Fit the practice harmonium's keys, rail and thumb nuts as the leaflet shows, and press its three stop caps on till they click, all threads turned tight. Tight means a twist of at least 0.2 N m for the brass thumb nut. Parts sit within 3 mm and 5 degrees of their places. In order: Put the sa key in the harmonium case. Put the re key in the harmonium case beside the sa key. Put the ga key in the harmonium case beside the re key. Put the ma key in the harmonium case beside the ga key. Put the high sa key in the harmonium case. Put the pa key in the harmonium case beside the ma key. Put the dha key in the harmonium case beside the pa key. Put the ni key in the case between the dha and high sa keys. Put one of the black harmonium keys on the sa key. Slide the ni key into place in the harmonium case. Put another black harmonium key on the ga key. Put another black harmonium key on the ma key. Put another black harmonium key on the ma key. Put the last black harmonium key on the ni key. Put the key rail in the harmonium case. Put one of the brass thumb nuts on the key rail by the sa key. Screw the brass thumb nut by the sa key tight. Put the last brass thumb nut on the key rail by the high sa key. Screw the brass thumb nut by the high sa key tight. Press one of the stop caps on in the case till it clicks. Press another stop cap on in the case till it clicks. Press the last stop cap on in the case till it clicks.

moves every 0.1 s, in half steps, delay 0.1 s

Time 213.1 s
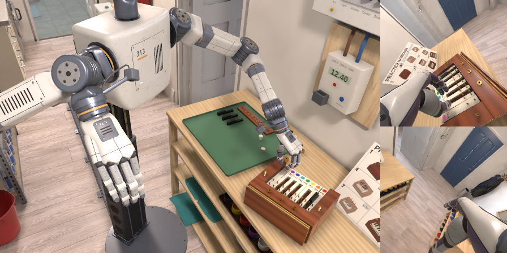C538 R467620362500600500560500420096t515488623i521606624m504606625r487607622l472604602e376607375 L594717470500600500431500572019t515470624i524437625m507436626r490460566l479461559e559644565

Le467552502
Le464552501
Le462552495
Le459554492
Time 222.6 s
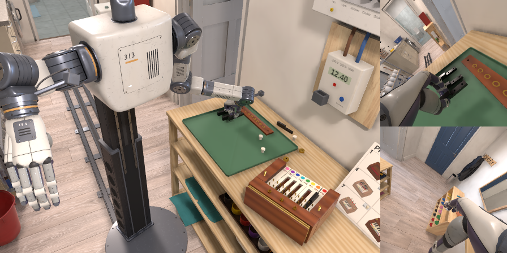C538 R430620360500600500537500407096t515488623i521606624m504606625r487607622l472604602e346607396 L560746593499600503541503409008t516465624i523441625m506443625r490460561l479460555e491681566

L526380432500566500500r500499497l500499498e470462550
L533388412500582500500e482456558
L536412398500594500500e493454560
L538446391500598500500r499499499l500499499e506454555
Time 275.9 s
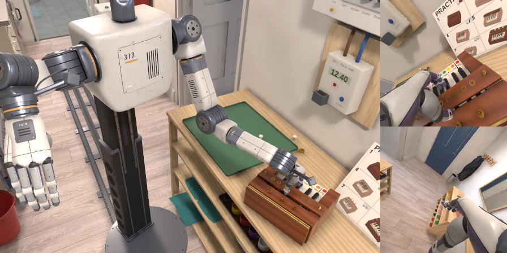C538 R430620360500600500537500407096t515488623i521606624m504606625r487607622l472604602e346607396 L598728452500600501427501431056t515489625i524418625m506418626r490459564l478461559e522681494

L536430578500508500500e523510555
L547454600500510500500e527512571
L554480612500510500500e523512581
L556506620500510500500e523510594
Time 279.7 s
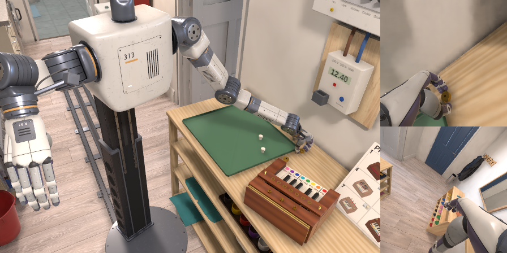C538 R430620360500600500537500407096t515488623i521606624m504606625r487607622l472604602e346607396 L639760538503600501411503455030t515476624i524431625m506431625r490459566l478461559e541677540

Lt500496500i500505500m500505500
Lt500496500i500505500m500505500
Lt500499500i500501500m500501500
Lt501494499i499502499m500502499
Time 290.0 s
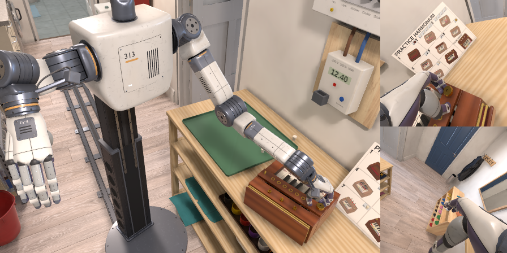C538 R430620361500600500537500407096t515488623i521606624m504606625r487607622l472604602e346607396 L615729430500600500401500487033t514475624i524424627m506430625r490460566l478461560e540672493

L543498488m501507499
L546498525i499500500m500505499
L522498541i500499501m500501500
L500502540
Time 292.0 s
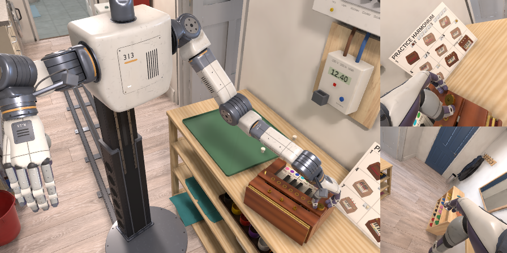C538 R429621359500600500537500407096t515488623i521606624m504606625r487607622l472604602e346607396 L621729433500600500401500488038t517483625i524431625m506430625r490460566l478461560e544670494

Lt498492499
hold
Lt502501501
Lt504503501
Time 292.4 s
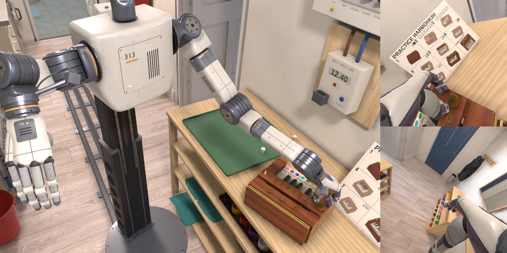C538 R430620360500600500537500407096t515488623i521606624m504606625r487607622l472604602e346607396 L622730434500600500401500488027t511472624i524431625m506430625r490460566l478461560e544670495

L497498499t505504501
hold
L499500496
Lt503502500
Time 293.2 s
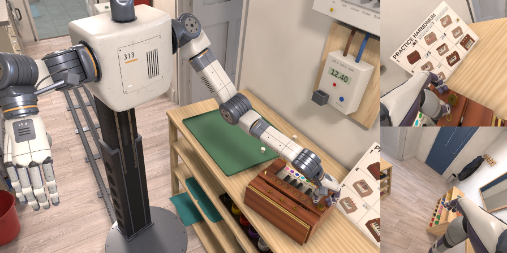C538 R430620360500600500537500407096t515488623i521606624m504606625r487607622l472604602e346607396 L622729434500600500401500488031t513477624i524431625m506430625r490460566l478461560e544670495

L443502502t505499500
L459504482t501499500
L488500453t498499500
L500500434i500506500
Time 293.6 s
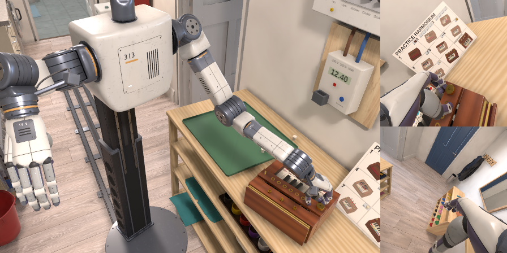C538 R430620360500600500537500407096t515488623i521606624m504606625r487607622l472604602e346607396 L614730434501600501401501488033t518476624i524426626m506430625r490460566l478461560e539674497

L505502436t498500500i500510499
L528502466i499508499m501506499
L547500506i500501500m500509498
L537498535m500503499
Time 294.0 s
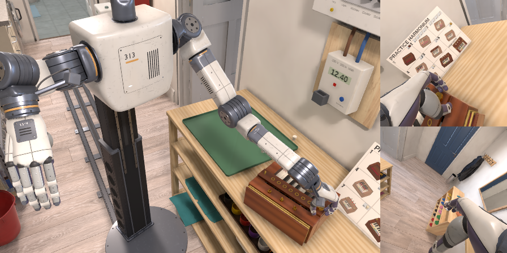C538 R430620360500600500537500407096t515488623i521606624m504606625r487607622l472604602e346607396 L617730423500600501401500488030t516476624i524433625m506429626r490460566l478461560e542666486

L512498543i500498500m500499500
L500502545
L495502543t494498499
L469504537t491493499
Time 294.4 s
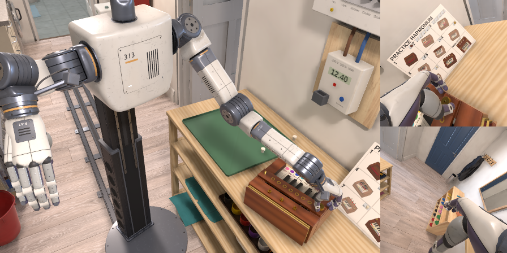C538 R430620360500600500537500407096t515488623i521606624m504606625r487607622l472604602e346607396 L621729430500600500401500488035t522481625i524431625m506431625r490460566l478461560e544668491

L448502520t493491498
L461502483t499497499
L490500452t502500500
L501500431i500504500
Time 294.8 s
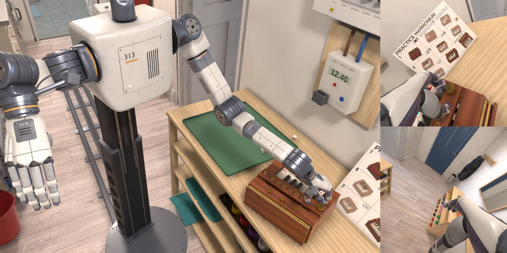C538 R430620360500600500537500407096t515488623i521606624m504606625r487607622l472604602e346607396 L614730434500600500401500488030t513474624i523427626m506430625r490460566l478461560e539674497

L505500430i501508499
L529500463i500508499m500505499
L548498507i500501500m500508499
L538498537m500502499
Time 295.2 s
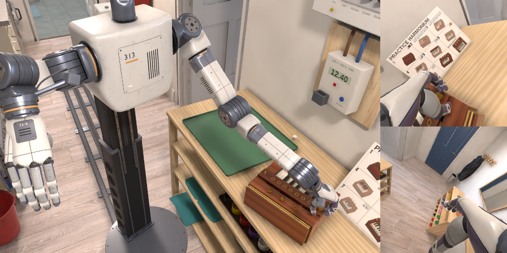C538 R430621359500600500537500407096t515488623i521606624m504606625r487607622l472604602e346607396 L617730423500600501401500488030t515475624i524432625m506429625r490460566l478461560e542666486

L509500541m501500500
L497502544i500499500m500499500e497530548
L494502545t494499500
L469504537t491494499
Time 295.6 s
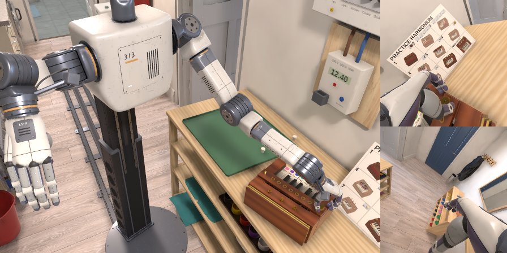C538 R430620360500600500537500407096t515488623i521606624m504606625r487607622l472604602e346607396 L621729429500600500401500488035t522481625i524431625m507431625r490460566l478461560e544668491

L450502519t493492499
L461502483t499497500
L490500452t501500500
L501500429t502501500
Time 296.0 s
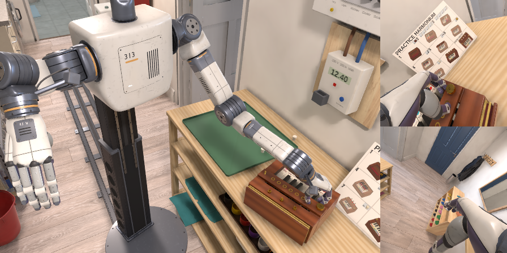C538 R430620360500600500537500407096t515488623i521606624m504606625r487607622l472604602e346607396 L614730434500600500401500488031t513475624i524427626m506431625r490460566l478461560e540674498

L506500431i500508499
L527500464i500508499
L548500507i500502500m501508498
L537498535i500499500
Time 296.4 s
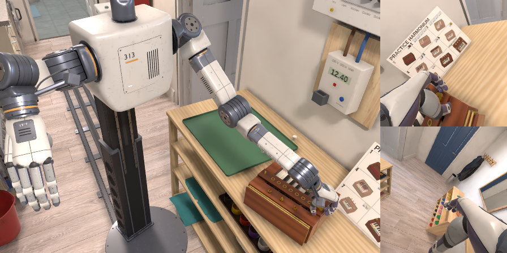C538 R430621359500600500537500407096t515488623i521606624m504606625r487607622l472604602e346607396 L617730423500600501401500488030t515476624i524432625m506429625r490460566l478461560e542666486

L511500541m500501500
L499502543
L493502543t494498500m500499501
L467504538t491494499
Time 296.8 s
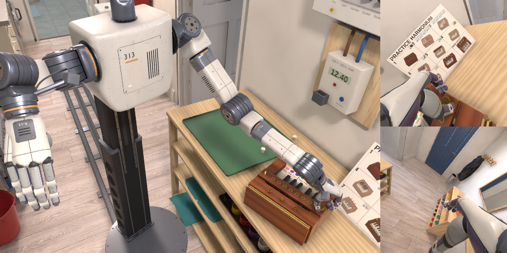C538 R430620360500600500537500407096t515488623i521606624m504606625r487607622l472604602e346607396 L621729429500600500401500488035t522481625i524431625m506431625r490460566l478461560e544668491

L448502522t493491499
L461502483t498497500
L490500450t501500500
L503500428t502501500
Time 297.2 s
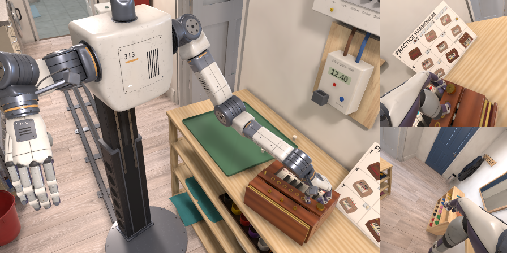C538 R430620360500600500537500407096t515488623i521606624m504606625r487607622l472604602e346607396 L614730434500600500401500488030t513475624i523428626m507431626r490460566l478461560e539674498

L505500430i501508499
L527500464i500508499
L548500507i500502500m500508498
L540498536i500499500m500503499
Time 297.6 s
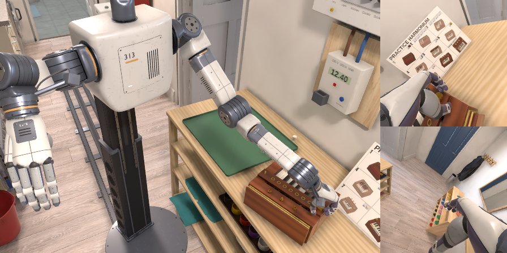C538 R430621359500600500537500407096t515488623i521606624m504606625r487607622l472604602e346607396 L617730423500600501401500488030t515475624i524432625m507429626r490460566l478461560e542666486

L511500541m500500499
L497502544m500499500
L493502543
L467504538t491494499e482540554
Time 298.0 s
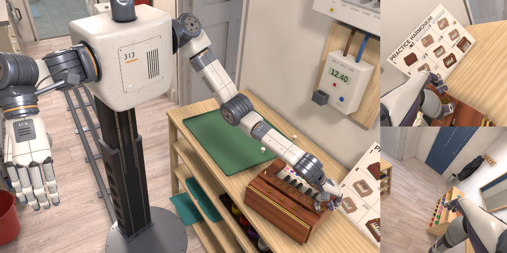C538 R430620360500600500537500407096t515488623i521606624m504606625r487607622l472604602e346607396 L621730429500600499401500488035t522481625i524431625m507431625r490460566l478461560e544668491

L450502519t493491499
L462502485t498497499
L490500452t501500500
L501500429i500504500
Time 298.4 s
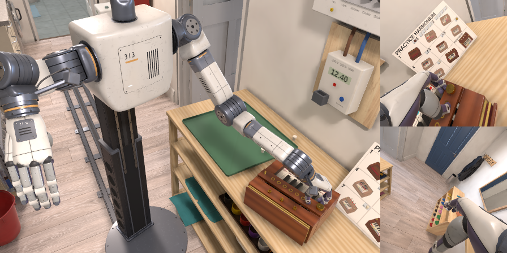C538 R430620361500600500537500407096t515488623i521606624m504606625r487607622l472604602e346607396 L615730434500600500401500488030t513474624i524427626m507431625r490460566l478461560e540674498

L505500430i500507499
L527500464t501501500i500507499
L548500507i500501500m500507499
L537498535
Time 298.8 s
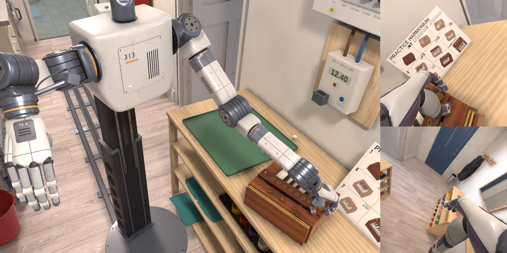C538 R430621359500600500537500407096t515488623i521606624m504606625r487607622l472604602e346607396 L617730423500600501401500488030t514475624i524432625m507430625r490460566l478461560e543666486

L507498536
L481502524t499499500i500499500m500499500
L474502510t494498500m500499500
L482502503t493497500
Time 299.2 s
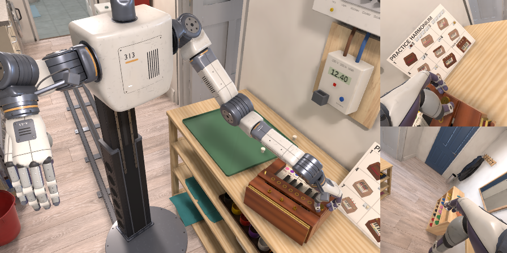C538 R430620360500600500537500407096t515488623i521606624m504606625r487607622l472604602e346607396 L620730429500600500401500488032t520478624i524431625m506431625r490460566l478461560e544668490

L493500498t497498500
Lt500499500
Lt501500500
hold
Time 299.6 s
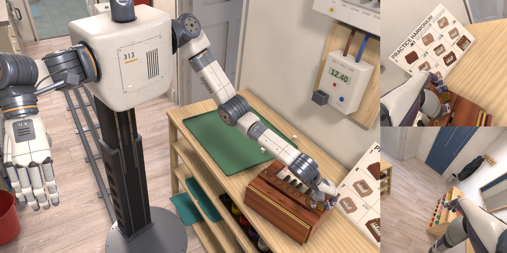C538 R430620360500600500537500407096t515488623i521606624m504606625r487607622l472604602e346607396 L618730429500600500401500488030t514475624i524431625m506431625r490460566l478461560e542669492

hold
hold
hold
hold
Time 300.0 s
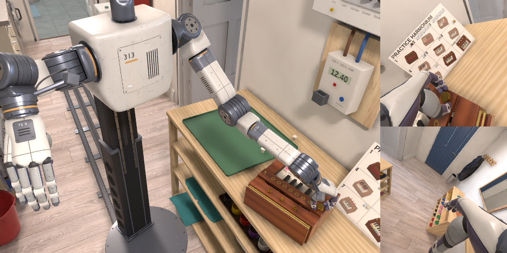C538 R430620360500600500537500407096t515488623i521606624m504606625r487607622l472604602e346607396 L618730429500600500401500488030t514475624i524431625m506431625r490460566l478461560e542669492

L501502502
hold
L501504504
hold
L500500500
L500500500
hold
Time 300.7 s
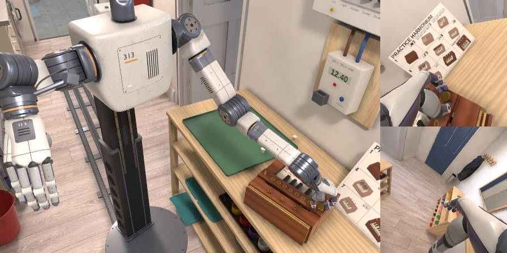C538 R430620360500600500537500407096t515488623i521606624m504606625r487607622l472604602e346607396 L618730429500600500401500488030t515475624i524431625m506431625r490460566l478461560e542670492

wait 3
L501498502
L501496502
hold
hold
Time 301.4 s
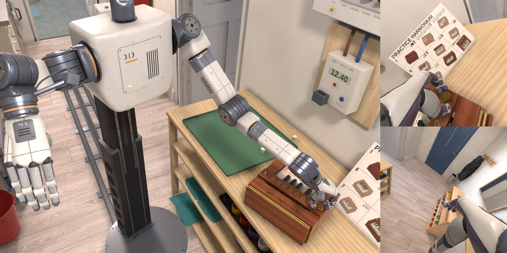C538 R430620360500600500537500407096t515488623i521606624m504606625r487607622l472604602e346607396 L618730430500600500401500488030t515475624i524431625m506431625r490460566l478461560e542670492

hold
Lt500495500i500505500m500505500
hold
Lt500495500i500505500m500506500
Lt500501500i500505500m500506500
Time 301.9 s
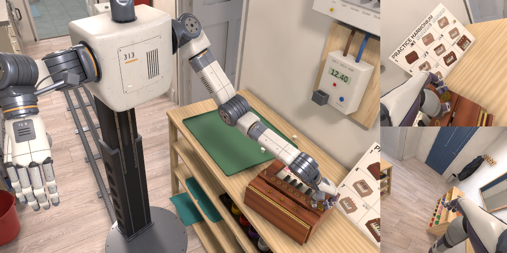C538 R430620360500600500537500407096t515488623i521606624m504606625r487607622l472604602e346607396 L618730430500600500401500488023t515473625i524435625m506435626r490460566l478461560e542670492

Lt500501500i500501500m500506500
L500500500t501490498i499504499m500504498
Lt503474492i498510496m499509495r500500498l501500498
Lt503469488i498513495m499511493r500500497
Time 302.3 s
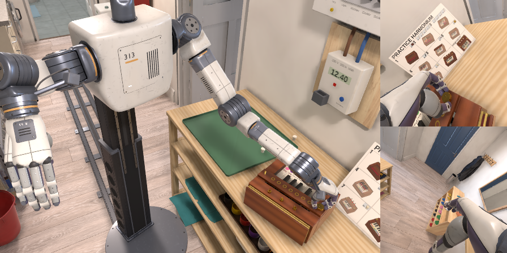C538 R430620360500600500537500407096t515488623i521606624m504606625r487607622l472604602e346607396 L618730430500600500401500488021t515473625i524436626m506438626r490460566l478461560e542670492

L500498500500512500500t503471489l501500497
L502498499500534500500t504470488i498516495m500514494r500500497
L502498499500550500500t504469487i497517494m500515493r500500497l501500497
L502498499497556499500t504466486i497518494m500516493
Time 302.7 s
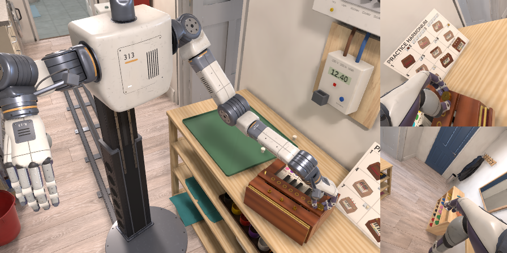C538 R430620360500600500537500407096t515488623i521606624m504606625r487607622l472604602e346607396 L618730430500600501400500503018t515470624i524437625m506438625r490460562l479461557e542671495

L502498499498554501500t504463483i497520493m499517492r500500497l500500498
L501498497500552500500t503462482i497520492l500500498
L499498496500548500500r499499497l500500498
L499498498498546501500t501462482l500499498
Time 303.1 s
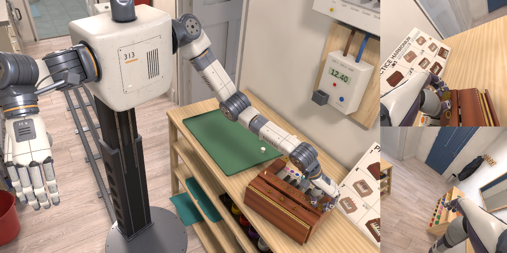C538 R430620360500600500537500407096t515488623i521606624m504606625r487607622l472604602e346607396 L618730430500600501408500540017t518470624i525437625m505440625r491460559l479461554e545673504

L499498498498544501500
L499498498500546500500
L499498496500546500500t499463482i496521492r500499499l500499499
L499498496500544500500
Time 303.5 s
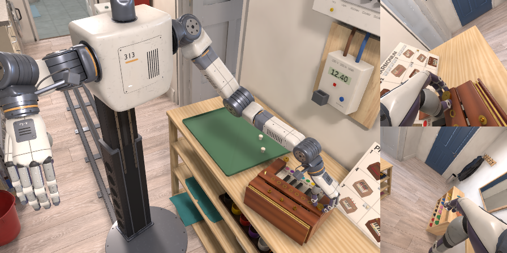C538 R430620360500600500537500407096t515488623i521606624m504606625r487607622l472604602e346607396 L618730430500600501425500566017t519470624i524436625m505440625r490459557l479460552e549671510

L499498496498538501500
L499498498498528501500t497463483r500498499l500499499
L497498497500522500500
L497498497500518500500t495463482i498522491m501514493
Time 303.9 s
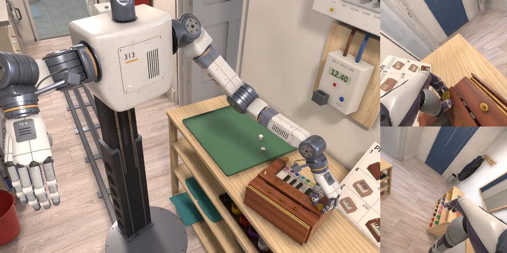C538 R430620360500600500537500407096t515488623i521606624m504606625r487607622l472604602e346607396 L618730430500600500443500582017t520470624i522436626m504441624r490457556l478458551e552669511

L497498497500518500500
L497498497500518500500t493463482
L497498497500518500500
L497500499500498500500
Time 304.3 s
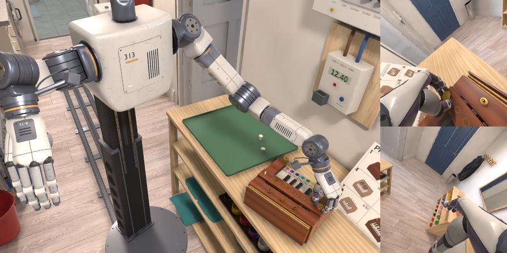C538 R430620360500600500537500407096t515488623i521606624m504606625r487607622l472604602e346607396 L619730430500600500453500588017t520470624i523436626m505441625r490457556l478458551e554667511

hold
L497498499t492463482m500513493
hold
hold
Lt496469487i498518494m500511495
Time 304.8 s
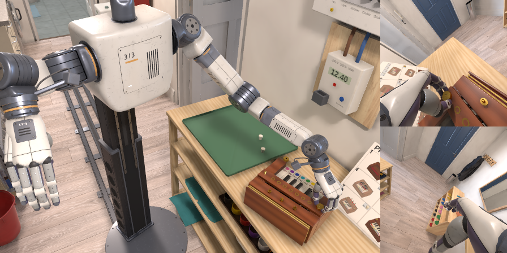C538 R430620360500600500537500407096t515488623i521606624m504606625r487607622l472604602e346607396 L619730430500600500451500587017t518470624i523436626m506440625r490457556l478458551e554667511

Lt497488496i499507498m500504498
Lt500501500i500499500m500499500
Lt500503500i500497500m500497500
Lt500504500i500495500m500495500
Lt498508500i500491500m500489500r500501502l500501501
Lt497507500i500495500m501490500r500502506l501502505
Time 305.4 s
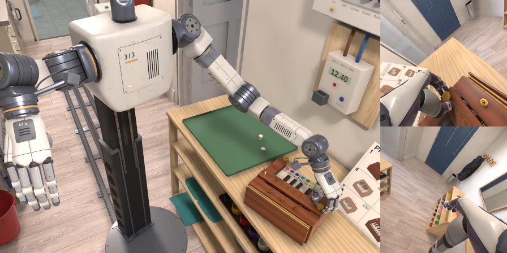C538 R430620360500600500537500407096t515488623i521606624m504606625r487607622l472604602e346607396 L618730430501600500451500587024t519474624i523432626m505437625r490457556l478458551e554667511

L501502502t497504500m501494500r500502504l501502504
Lt498500500r500501506l501501506
Lr500501505l500501504
L500498500t499499500r500501505l500501504
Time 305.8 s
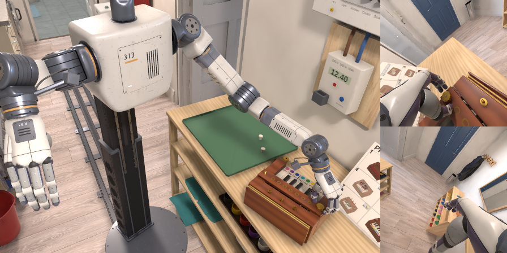C538 R430620360500600500537500407096t515488623i521606624m504606625r487607622l472604602e346607396 L618730430500600500451500587038t516480624i523427626m506427625r490459561l479460556e554667511

L500482500r500500502l500500502
L501464502r500500501
L500446511500494500500
L499440524500486500500
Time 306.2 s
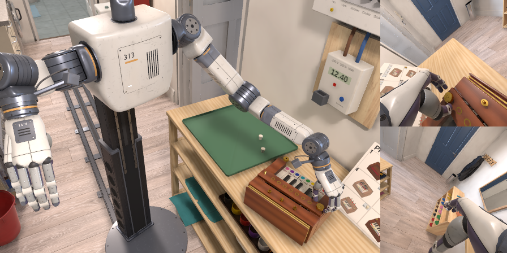C538 R430620360500600500537500407096t515488623i521606624m504606625r487607622l472604602e346607396 L619726430501600500451500587037t515479624i523427626m506427625r490460566l478461559e554667513

L499454554500470500500
L497476582500454500500
L498494612500436500500
L499498631500424500500
